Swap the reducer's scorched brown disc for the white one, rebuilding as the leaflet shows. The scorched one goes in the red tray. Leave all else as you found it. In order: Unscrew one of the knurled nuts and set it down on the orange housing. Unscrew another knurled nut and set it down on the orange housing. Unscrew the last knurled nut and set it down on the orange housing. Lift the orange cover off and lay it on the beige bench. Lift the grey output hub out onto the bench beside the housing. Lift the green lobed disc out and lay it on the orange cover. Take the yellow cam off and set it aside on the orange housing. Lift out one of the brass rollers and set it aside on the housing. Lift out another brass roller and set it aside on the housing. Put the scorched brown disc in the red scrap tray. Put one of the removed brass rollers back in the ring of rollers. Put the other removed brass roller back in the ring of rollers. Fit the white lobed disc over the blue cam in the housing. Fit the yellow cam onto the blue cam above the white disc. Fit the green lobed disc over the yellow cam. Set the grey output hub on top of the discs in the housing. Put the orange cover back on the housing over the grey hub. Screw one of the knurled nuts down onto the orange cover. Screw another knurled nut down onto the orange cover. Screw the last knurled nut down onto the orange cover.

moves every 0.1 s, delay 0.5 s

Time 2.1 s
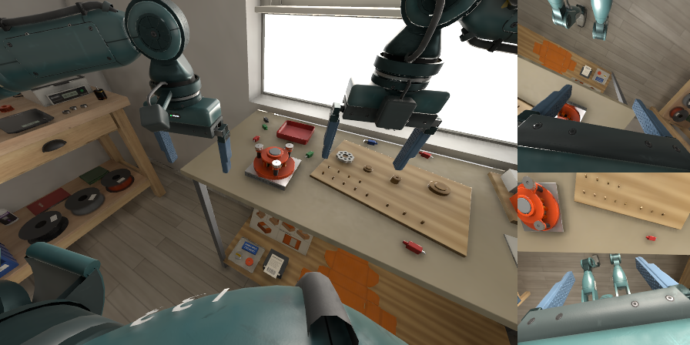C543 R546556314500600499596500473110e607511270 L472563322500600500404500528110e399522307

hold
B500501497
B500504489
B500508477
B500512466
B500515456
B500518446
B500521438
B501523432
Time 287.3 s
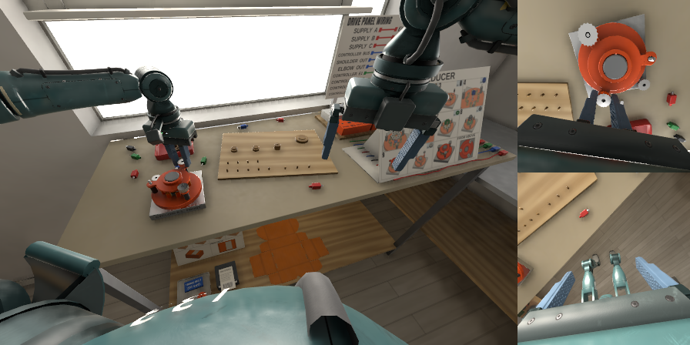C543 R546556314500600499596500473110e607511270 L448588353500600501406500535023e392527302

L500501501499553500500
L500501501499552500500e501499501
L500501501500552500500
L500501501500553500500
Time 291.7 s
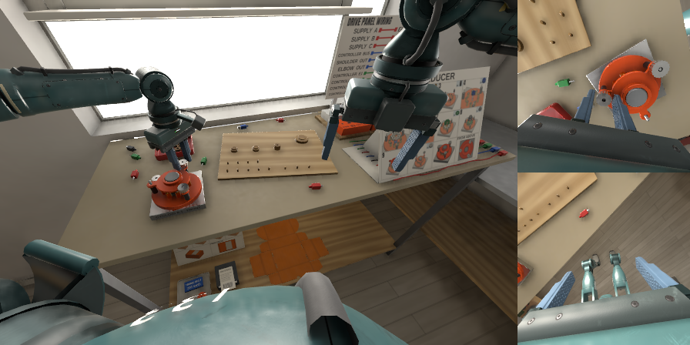C543 R546556314500600499596500473110e607511270 L449589353500600501471501404032e393525302

hold
hold
L500500500500523500496
L500500500500546500500
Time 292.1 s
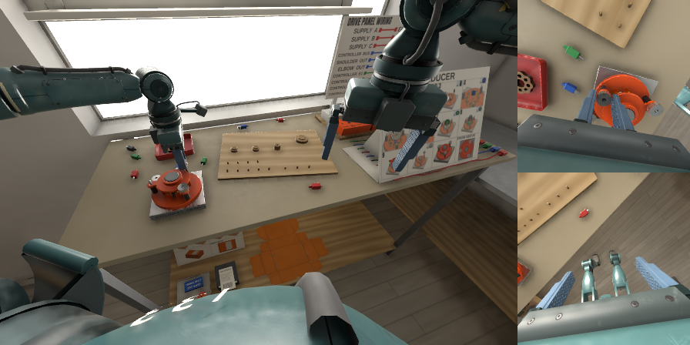C543 R546556314500600499596500473110e607511270 L449588353500600500538500408024e393524302

L500500500500554500500e500501500
L500500500500554500500
L500500500500554500500
L500500500500555500500e499502500
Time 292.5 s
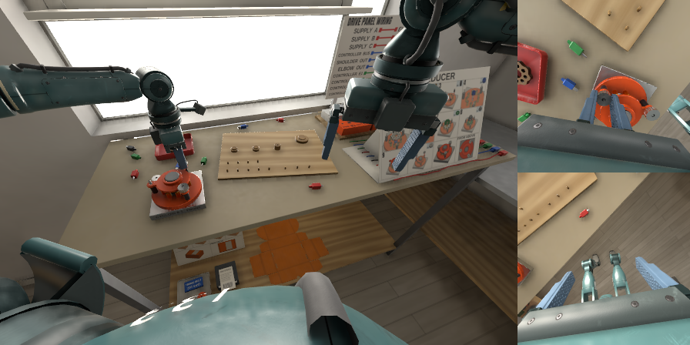C543 R546556314500600499596500473110e607511270 L449588353500600501528500404023e393524302

L500500500500555500500
L500500500500555500500
L500500500500554500500e500501500
L500500500500554500500
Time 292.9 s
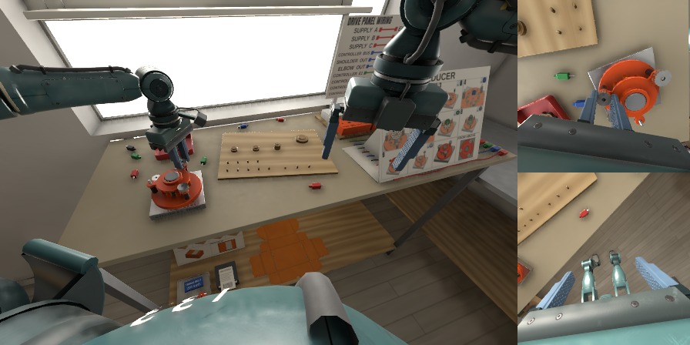C543 R546556314500600499596500473110e607511270 L449588353500600501450501414023e393525302

L500500500500555500500
L500500500500555500500
L500500500500555500500e500500500
L500500500500555500500
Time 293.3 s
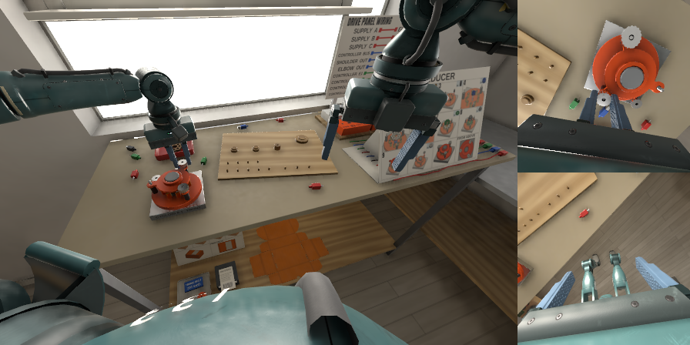C543 R546556314500600499596500473110e607511270 L449589353500600501402501478023e393526302

L500500500500555500500
L500500500500555500500e500501500
L500500500500554500500
L499500500500554500500
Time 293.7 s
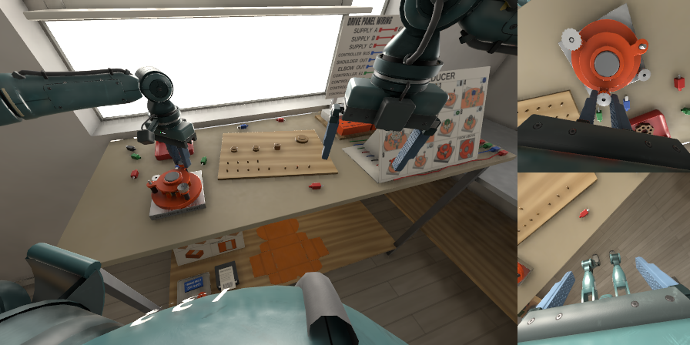C543 R546556314500600499596500473110e607511270 L449588353501600501418500557023e392527302

L499500500500555500500e500500500
L499500500500555500500
L499500500500554500500
L499500500500554500500
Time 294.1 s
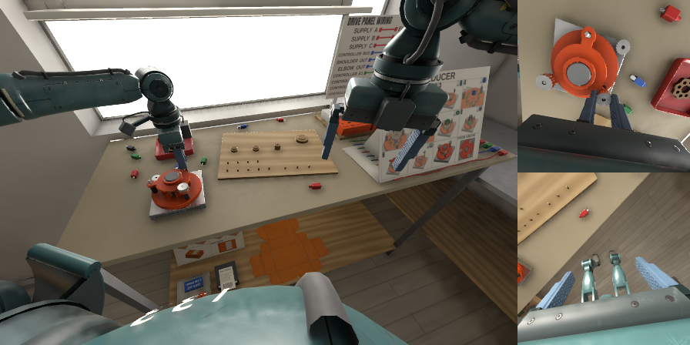C543 R546556314500600499596500473110e607511270 L449588353501600501486500599023e392528302

L499500500500555500500e501500501
L499500500500555500500
L499500501500555500500
L500500501500555500500
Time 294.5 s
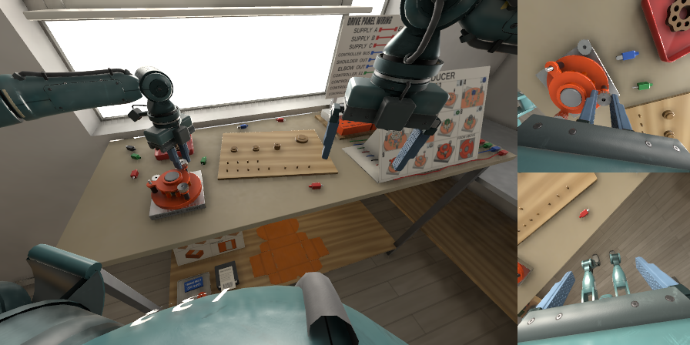C543 R546556314500600499596500473110e607511270 L449588353501600500563499578023e392529302

L500500501500554500500e500499500
L500500501500550500510
L500500501500531500509
L500500500500507500500
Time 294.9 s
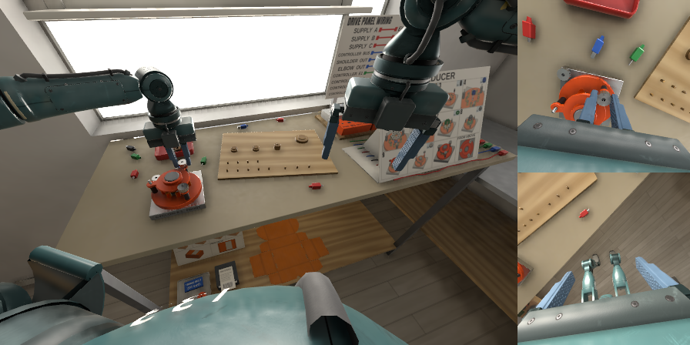C543 R546556314500600499596500473110e607511270 L449588353501600500600499506023e392529302

L500500499500478500500
L500500499500456500500e499499499
L500500500500447500500
L500500500500446500500e501496500
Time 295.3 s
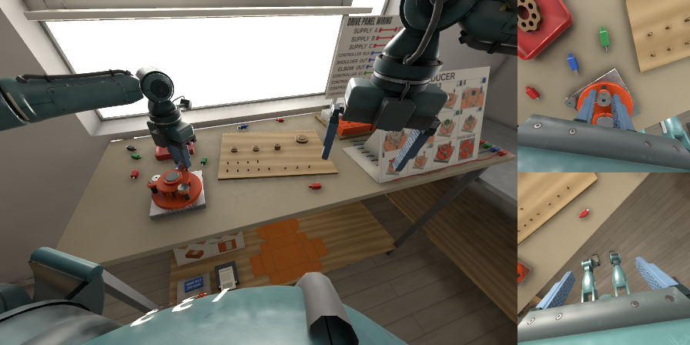C543 R546556314500600499596500473110e607511270 L449589353500600500582500443032e392530303

L500500500500446500500
L500500500500445500500
L500500500500445500500
L500500500500446501500e501496500
